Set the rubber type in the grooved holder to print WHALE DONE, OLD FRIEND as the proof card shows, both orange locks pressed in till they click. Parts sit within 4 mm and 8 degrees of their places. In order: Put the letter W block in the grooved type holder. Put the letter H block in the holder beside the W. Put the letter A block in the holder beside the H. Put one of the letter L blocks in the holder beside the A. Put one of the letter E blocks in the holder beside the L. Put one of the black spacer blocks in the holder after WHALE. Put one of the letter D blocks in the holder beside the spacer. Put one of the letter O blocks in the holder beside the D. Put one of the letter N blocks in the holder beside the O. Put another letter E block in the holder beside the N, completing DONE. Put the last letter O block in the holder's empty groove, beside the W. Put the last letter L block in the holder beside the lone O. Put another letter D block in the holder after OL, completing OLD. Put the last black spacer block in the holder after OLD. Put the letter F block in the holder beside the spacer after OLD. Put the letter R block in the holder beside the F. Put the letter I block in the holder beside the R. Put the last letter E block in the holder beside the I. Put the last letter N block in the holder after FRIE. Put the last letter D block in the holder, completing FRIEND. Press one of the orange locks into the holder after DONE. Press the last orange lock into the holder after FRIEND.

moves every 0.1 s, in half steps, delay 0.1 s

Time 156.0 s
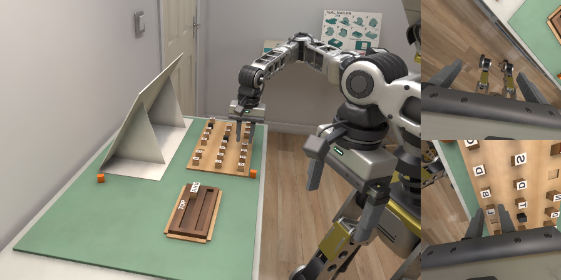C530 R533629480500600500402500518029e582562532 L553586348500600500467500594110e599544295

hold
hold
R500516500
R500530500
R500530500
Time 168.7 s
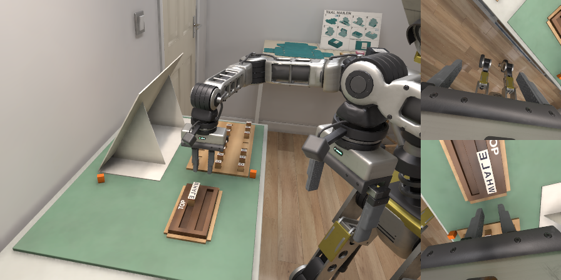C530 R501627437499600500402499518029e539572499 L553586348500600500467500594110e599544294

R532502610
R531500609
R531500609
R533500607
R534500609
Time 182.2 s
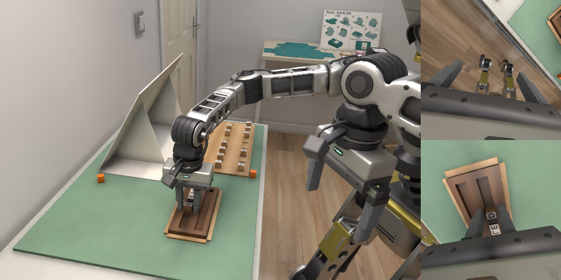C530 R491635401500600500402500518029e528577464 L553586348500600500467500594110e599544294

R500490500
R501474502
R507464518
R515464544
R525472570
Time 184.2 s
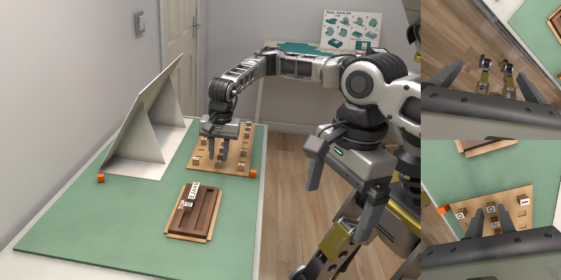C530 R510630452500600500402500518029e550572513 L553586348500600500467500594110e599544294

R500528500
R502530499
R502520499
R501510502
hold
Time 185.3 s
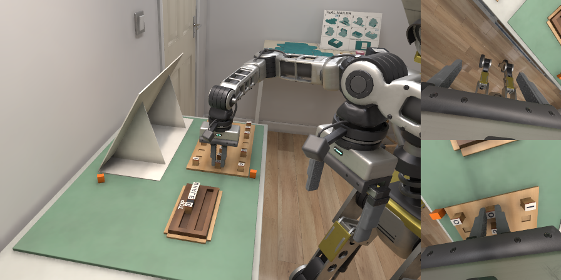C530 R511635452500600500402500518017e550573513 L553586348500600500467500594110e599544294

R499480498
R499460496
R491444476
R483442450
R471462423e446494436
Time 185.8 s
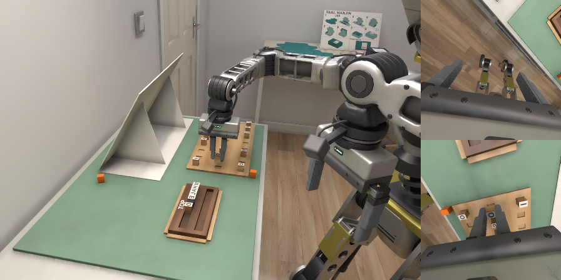C530 R509625447500600500402500518018e546571509 L553586348500600500467500594110e599544295

R465486405e440498420
R463500396
R463502394
R463500394
R462502395
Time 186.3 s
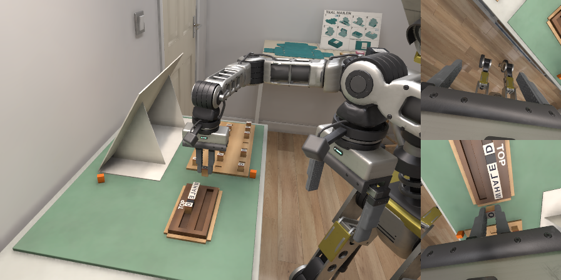C530 R499623420501600501402501518017e531572484 L553586348500600500467500594110e599544295

R463506399
R465512405
R473518424
R483520450
R490514478
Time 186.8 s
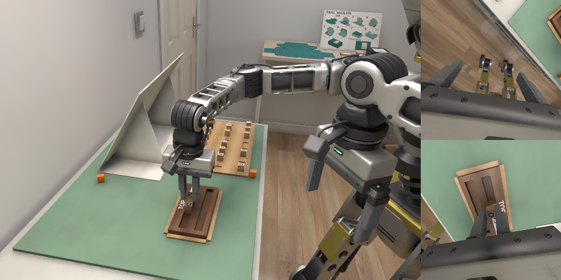C530 R491626398501600501402500518017e527573461 L553586348500600500467500594110e599544295

hold
hold
R500500500
R500502500
R500508500
R501516502
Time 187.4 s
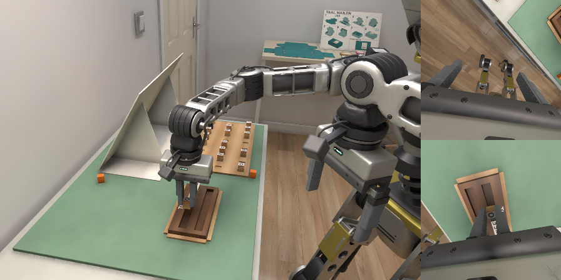C530 R491627397500600500402500518017e527573460 L553586348500600500467500594110e599544295

R501522502
R500524500
R498522501
R501518502
R500514503
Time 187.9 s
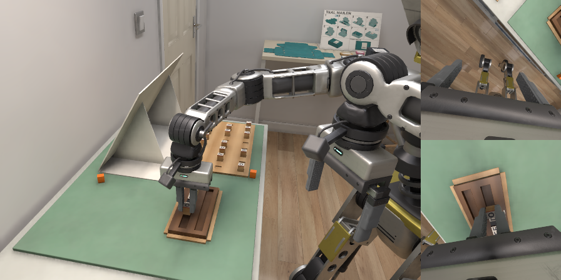C530 R491633398500600500402500518017e528576460 L553586348500600500467500594110e599544295

R500512503
hold
R501502502
hold
hold
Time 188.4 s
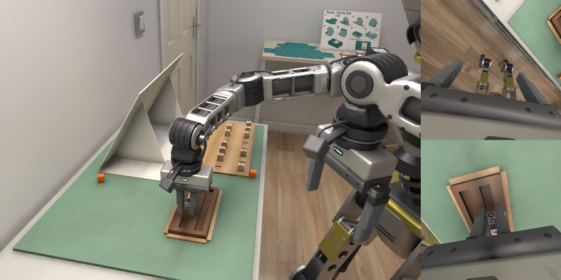C530 R491635398500600500402500518017e528577460 L553586348500600500467500594110e599544295

R500500500500500500512
hold
hold
hold
R500498500
R500480503
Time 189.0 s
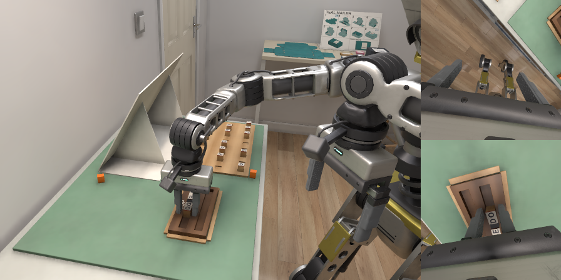C530 R491635398500600500402500518029e528577460 L553586348500600500467500594110e599544295

R500460510
R503460542
R507472579
R509486603
R509494611
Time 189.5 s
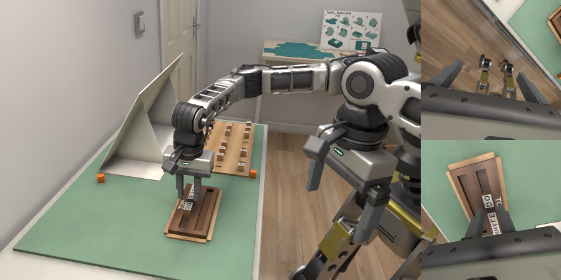C530 R492627410499600500402499518029e529573475 L553586348500600500467500594110e599544295

R509500613
R509502613
R511500612
R511500612
R511500612
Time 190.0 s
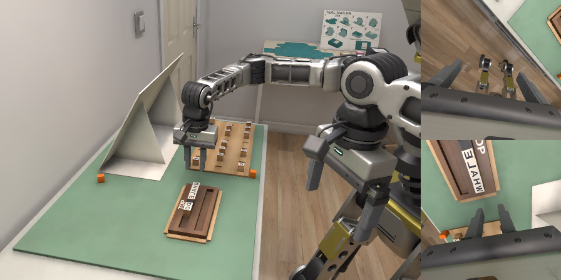C530 R495627443500600500402500518029e539572500 L553586348500600500467500594110e599544294

R509500613
R509500613
R511502612
R509504611
R509506603
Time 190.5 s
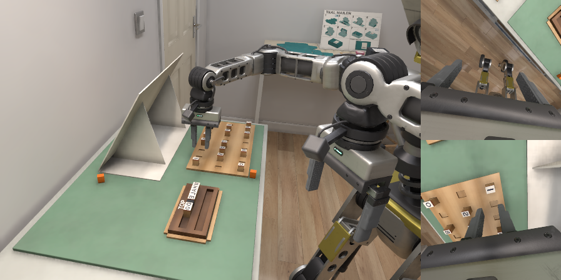C530 R497627470500600500402500518029e555570517 L553586348500600500467500594110e599544294

R508512583
R505516557
R503512529
hold
hold
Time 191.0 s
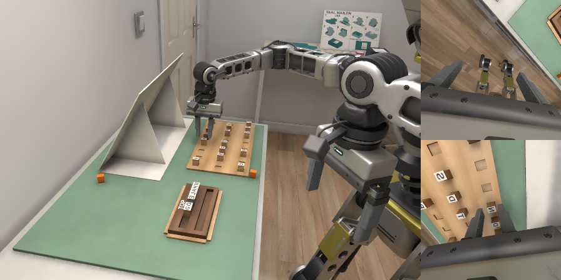C530 R499630486500600500402500518029e561568522 L553586348500600500467500594110e599544294

hold
R499516498
R499530498
R500528500
R500518500
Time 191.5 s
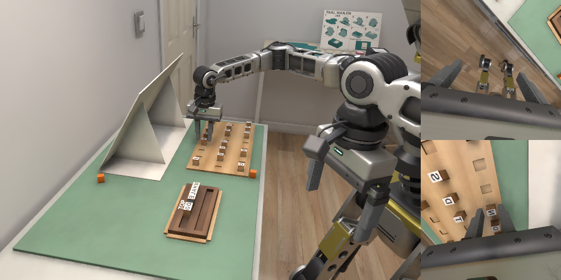C530 R499634486500600500402500518029e561569522 L553586348500600500467500594110e599544295

R500510500
hold
hold
R500500500500500500471
hold
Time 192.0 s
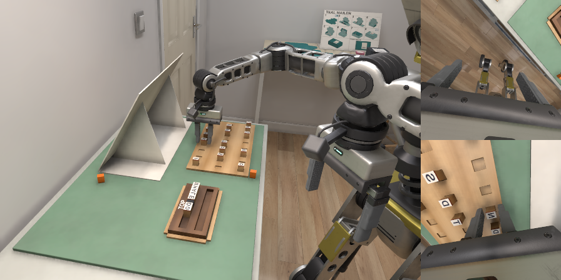C530 R499635486500600500402500518023e560570522 L553586348500600500467500594110e599544295

hold
hold
R500496500
R500480500
R499460496
R497444474
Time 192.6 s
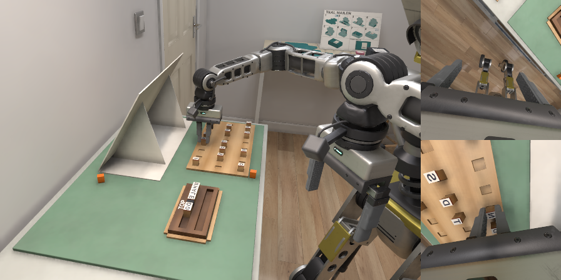C530 R499633486500600500402500518017e561569522 L553586348500600500467500594110e599544295

R495442450
R493462421e458496470
R491486399e449502459
R489498391e443508448
R491502389e444512443
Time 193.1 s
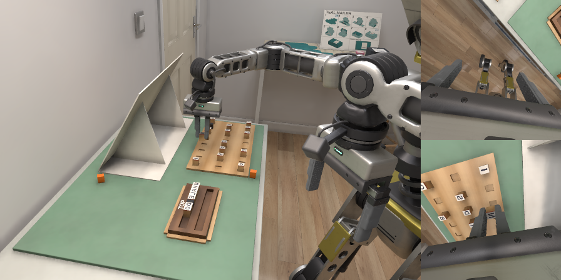C530 R497623467500600500402500518017e550569513 L553586348500600500467500594110e599544294

R490502392e443506436
R489500391
R489500391
R491500389
R492500391
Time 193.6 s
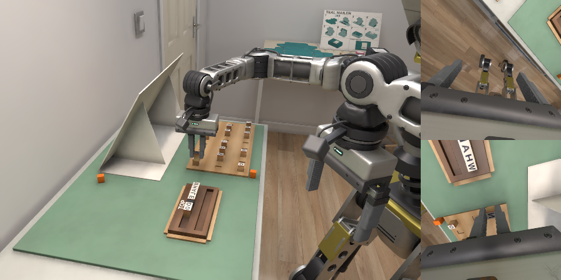C530 R494623438500600501402500518017e535571494 L553586348500600500467500594110e599544295

R492500391
R490500392
R489500391
R489506394
R492512401
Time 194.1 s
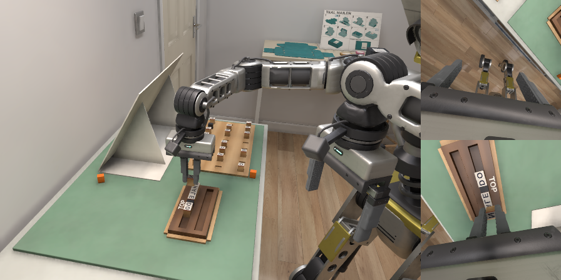C530 R491623409500600500402500518017e528572468 L553586348500600500467500594110e599544295

R494516423
R494518448
R496514475
R499506493
hold
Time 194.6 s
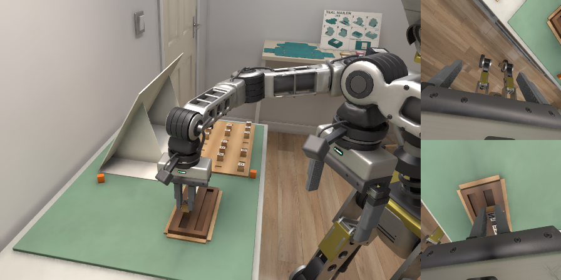C530 R490627394500600500402500518017e527573456 L553586348500600500467500594110e599544295

hold
R500508500
R500518500
R500522500
R500522500
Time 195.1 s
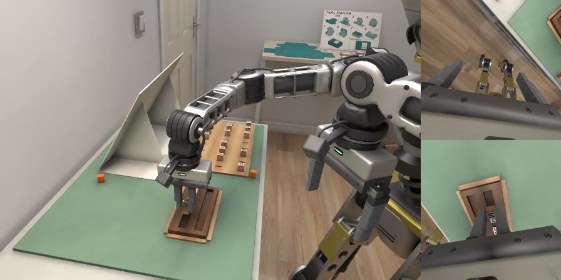C530 R490629394500600500402500518017e528574456 L553586348500600500467500594110e599544295

R500520500
R501518502
R500514503
R500512503
R500508503
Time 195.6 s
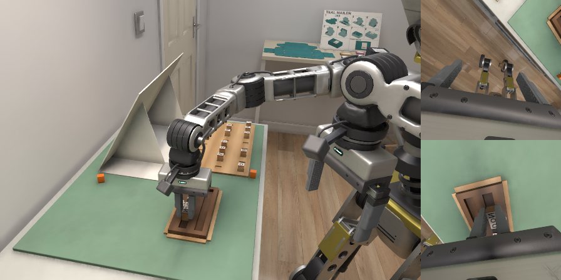C530 R490634394500600500402500518017e528576456 L553586348500600500467500594110e599544295

hold
hold
hold
R500500500500500500512
hold
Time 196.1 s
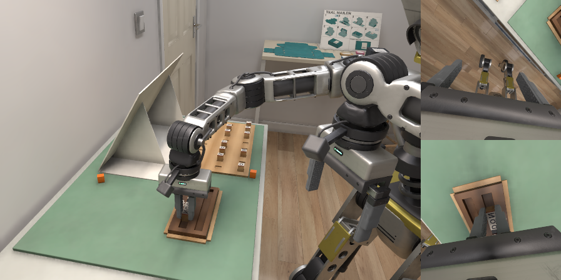C530 R490635395500600500402500518029e528577456 L553586348500600500467500594110e599544295

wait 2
R500496500
R501482502
R503464507
R515460534
R527468566
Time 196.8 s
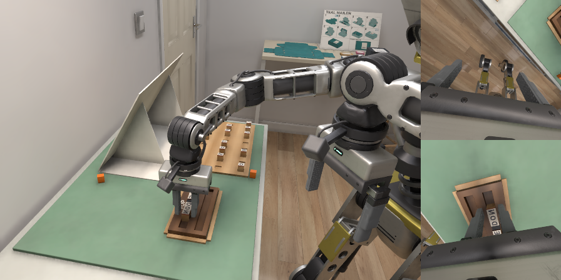C530 R491630396500600500402500518029e527574460 L553586348500600500467500594110e599544295

R536484586
R541494595
R543500599
R543502599
R543502599
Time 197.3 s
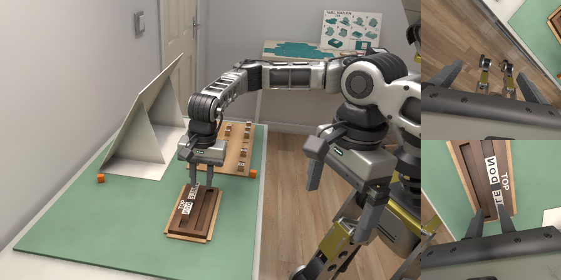C530 R501626419499600500402499518029e533574488 L553586348500600500467500594110e599544295

R543502599
R543502599
R543500599
R543500599
R542500597
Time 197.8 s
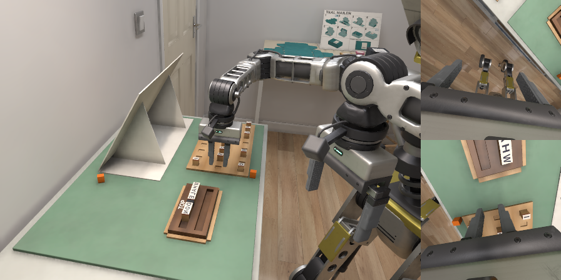C530 R513627446499600500402499518029e549571512 L553586348500600500467500594110e599544295

R542500597
R543500599
R543500599
R542500597
R542500597
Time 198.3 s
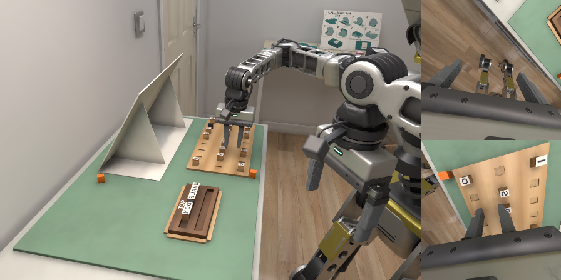C530 R524627472499600500402500518029e573565529 L553586348500600500467500594110e599544295

R542500597
R542504594e594472522
R540508588e588480514
R530512569
R520516548
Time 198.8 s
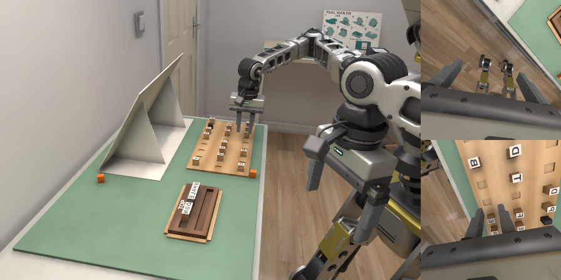C530 R535628496500600500402500518029e596558534 L553586348500600500467500594110e599544295

R509510524
R505504509
R500500500
hold
hold
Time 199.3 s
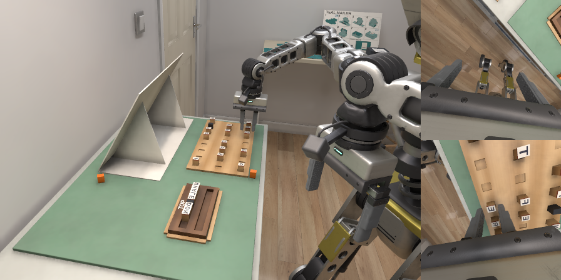C530 R537629501500600500402500518029e599557534 L553586348500600500467500594110e599544295

hold
R500516500
R500530500
R500528500
R500518500
R500510500
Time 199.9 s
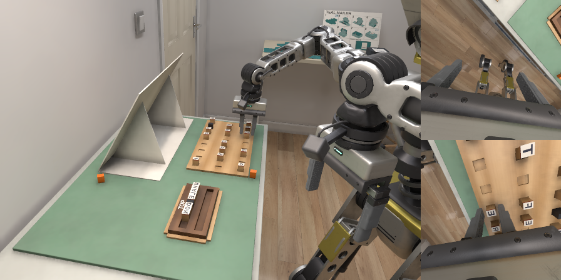C530 R537634501500600500402500518029e597557534 L553586348500600500467500594110e599544295

hold
hold
R500500500500500500471
hold
hold
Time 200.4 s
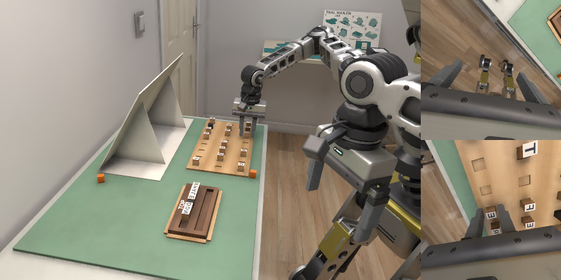C530 R537635500500600500402500518017e597557534 L553586348500600500467500594110e599544295

hold
R500496500
R500478500
R497458497
R489444473
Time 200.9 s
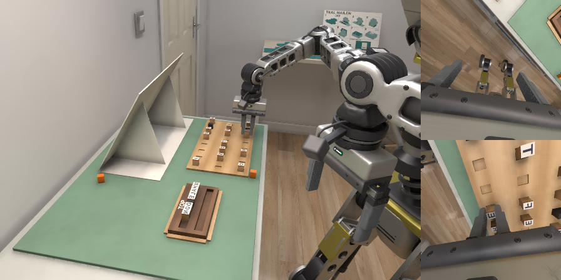C530 R537631500500600500402500518017e598557534 L553586348500600500467500594110e599544295

R479444448
R466464422
R459488405
R456500397
R454502396
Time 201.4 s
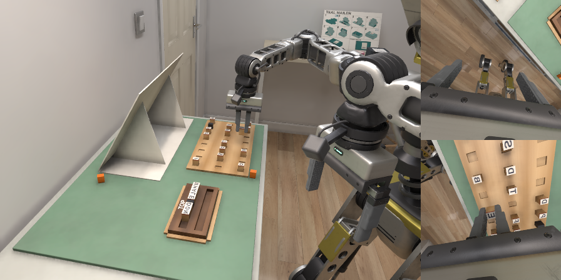C530 R528623480500600500402500518017e579563531 L553586348500600500467500594110e599544295

R454502396e391532454
R454500396e395522443
R456500397e403520434
R456500397
R457500396
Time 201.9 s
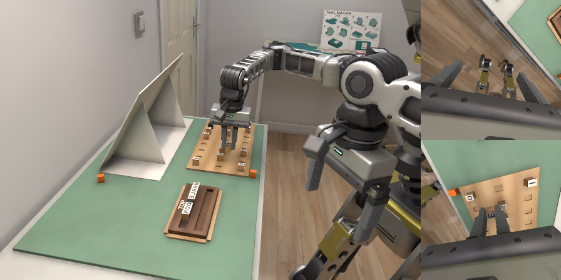C530 R516623452500600500402500518017e551570515 L553586348500600500467500594110e599544295

R457500396
R457500396
R456500397
R456500397
R456500397
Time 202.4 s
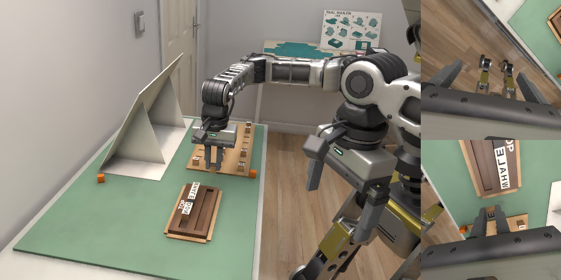C530 R504623424501600500402500518017e534573490 L553586348500600500467500594110e599544295

R456500397
R456500397
R455506400
R458512406
R467516427
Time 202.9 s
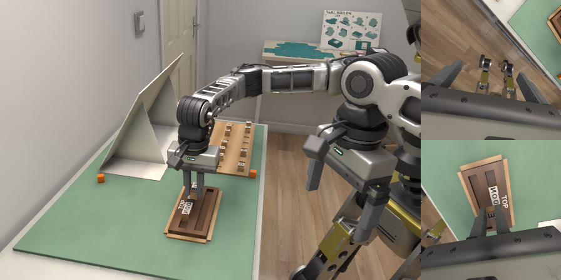C530 R493624397501600501402501518017e527573460 L553586348500600500467500594110e599544295

R478518451
R487514477
hold
hold
hold
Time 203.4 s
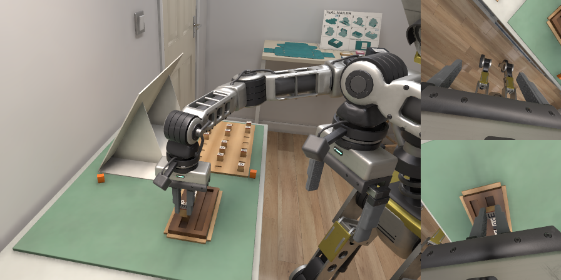C530 R489627391500600500402500518017e528574452 L553586348500600500467500594110e599544295

hold
R500508500
R499516498
R499522498
R500522500
R501522502
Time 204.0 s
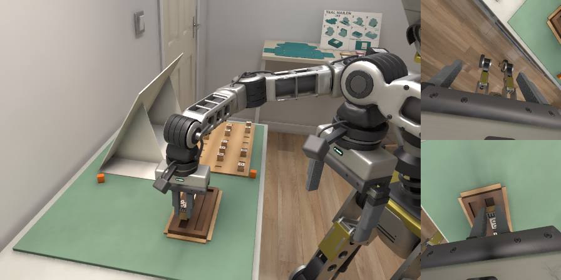C530 R489630390500600500402500518017e528575451 L553586348500600500467500594110e599544295

R501518502
R500514503
R500512503
hold
hold
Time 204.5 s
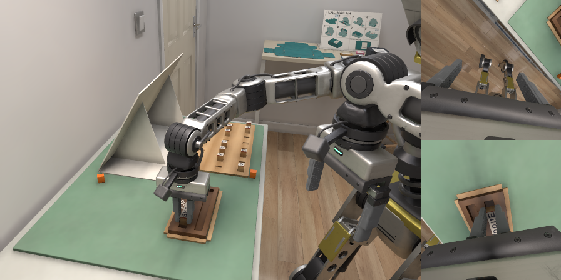C530 R489634391500600500402500518017e528577452 L553586348500600500467500594110e599544295

R500500500
hold
R500500500500500500512
hold
hold
hold
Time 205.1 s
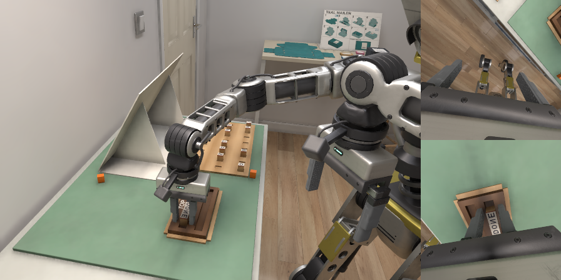C530 R489634391500600500402500518029e528577452 L553586348500600500467500594110e599544295

R500498500
R501482502
R505464506
R519460531
R536470558
R550484578
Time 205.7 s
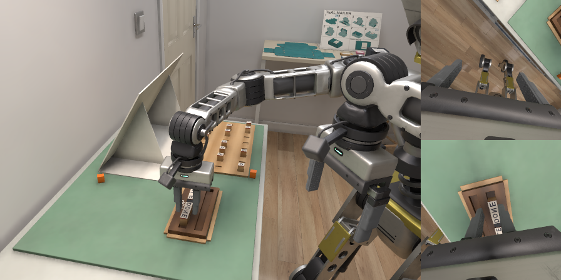C530 R493627397499600500402499518029e528575461 L553586348500600500467500594110e599544295

R556496586
R559500589
R560500590
R560500590
R560502590
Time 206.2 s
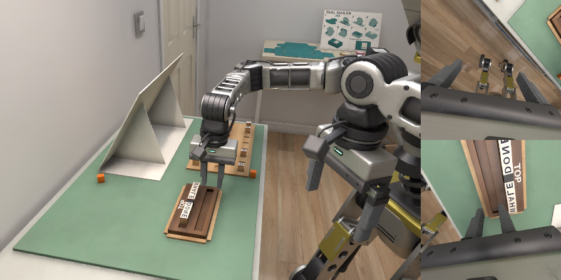C530 R509626420499600500402499518029e533575488 L553586348500600500467500594110e599544295

R559502589
R557502590
R556504589
R554510580
R542514561
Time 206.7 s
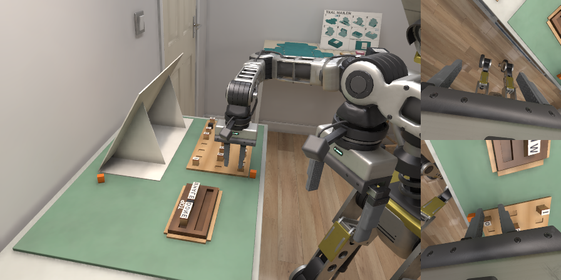C530 R524627443499600500402499518029e548573511 L553586348500600500467500594110e599544295

R529516543
R513510523
R503504507
hold
hold
R500516500
